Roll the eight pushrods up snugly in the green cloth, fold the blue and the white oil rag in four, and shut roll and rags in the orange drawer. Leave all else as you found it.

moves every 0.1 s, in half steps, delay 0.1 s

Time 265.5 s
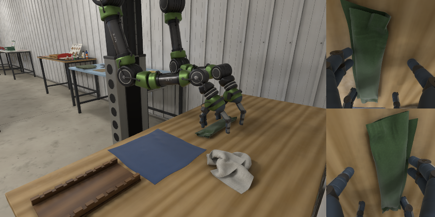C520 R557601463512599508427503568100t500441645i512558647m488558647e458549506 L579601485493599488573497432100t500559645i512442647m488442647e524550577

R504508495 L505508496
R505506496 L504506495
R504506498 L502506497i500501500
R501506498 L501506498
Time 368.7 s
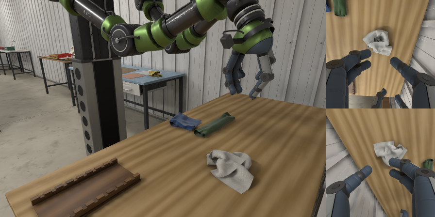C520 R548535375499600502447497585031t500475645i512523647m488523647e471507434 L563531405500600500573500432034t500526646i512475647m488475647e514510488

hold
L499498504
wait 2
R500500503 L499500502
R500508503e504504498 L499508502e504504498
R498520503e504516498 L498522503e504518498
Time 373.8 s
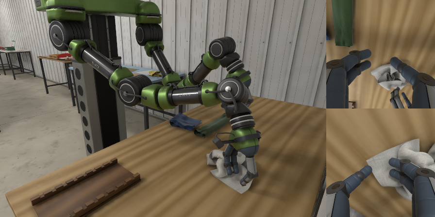C520 R552599376499600503472497596031t500475645i512523647m488523647e473550436 L567571440500600499577500436034t500526646i512475647m488475647e516571506

R498520503 L496496525500498500500
R498516503 L498496516
R499512502 L499498512
R497510500 L498498509
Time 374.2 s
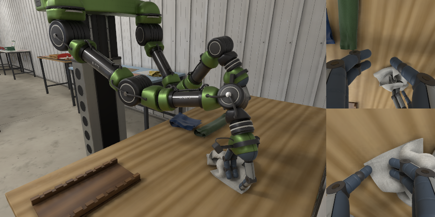C520 R552602376499600503474497597031t500475645i512523647m488523647e473550436 L567570445500600499577500437034t500526646i512475647m488475647e516573508

R497508500 L498500509
R496506502
R496506502 L498498506
hold
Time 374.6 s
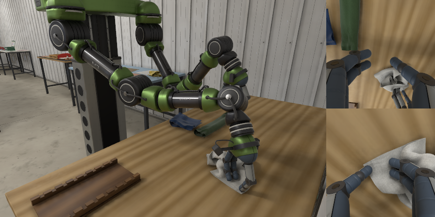C520 R552604376500600503474497597030t500476645i512523647m488523647e473550436 L567570446500600499578500437034t500526646i512475647m488475647e516573508

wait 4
L498498499
Rt500498501
hold
Rm500501500 L498500499
hold
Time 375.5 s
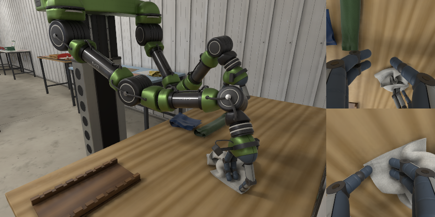C520 R552604376500600502474498597030t500476645i512523647m488523647e473550436 L567570446500600499578500437034t500526646i512475647m488475647e516573508

hold
Rt500499501i500499500m500499500
R496506505t500504500i500495500m500495500
R495506506
Rt500505500i500495500m500495500
R494504508t500505500i500495500m500495500
R496504509i500495500m500495500
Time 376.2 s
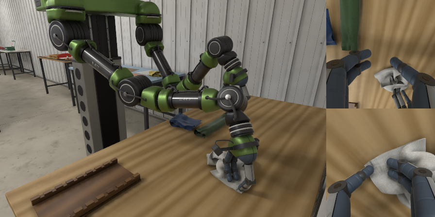C520 R552604376500600502474498597023t500479645i512519647m488519647e473551437 L567570446500600499578500437034t500526646i512475647m488475647e516573508

R496504509t500505500i500495500m500495500
R496504509502500501500t500505500i500495500m500495500
R494504508i500495500m500495500
R494504508504500501500t500505500i500495500m500495500
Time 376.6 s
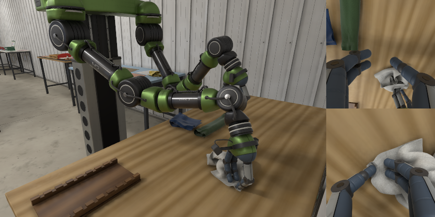C520 R552604377500600502474498597013t500484645i512514647m488514647e473551437 L567570446500600499578500437034t500526646i512475647m488475647e516573508

R494504508t500504500i500495500m500495500
R494504508504500501500t500504500i500495500m500495500
Rt500504500i500495500m500495500
Rt500505500i500495500m500495500
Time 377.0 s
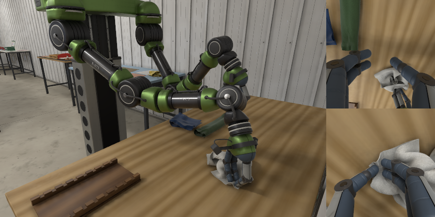C520 R552604378499600504474496597003t500488645i512509647m488509647e473552437 L567570446500600499578500437034t500526646i512475647m488475647e516573508

R496504505502500501500i500494500m500495500
Rt500505500i500494500m500494500
Rt500504498i500496498m500497498
Rt500511495i500491496m500492496
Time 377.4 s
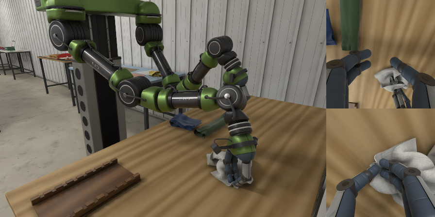C520 R551604379499600505474495597000t500490646i512506648m488505647e473551437 L567570446500600499578500437034t500526646i512475647m488475647e516573508

Rt500518491i500486493m500487493
Rt500519491i500484493m500486494
hold
hold
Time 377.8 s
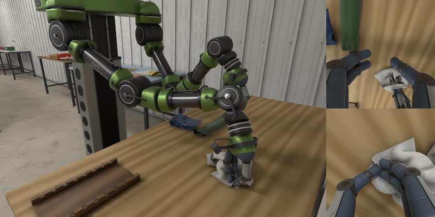C520 R552604379499600505474495597000t500491646i512506647m488502646e473551437 L567570446500600499578500437034t500526646i512475647m488475647e516573508

R496506502m500488494
R496504502
R496502502
R495498504
R494492505498498499500
R491484506
R491478506497496500500
R491472506496496499500
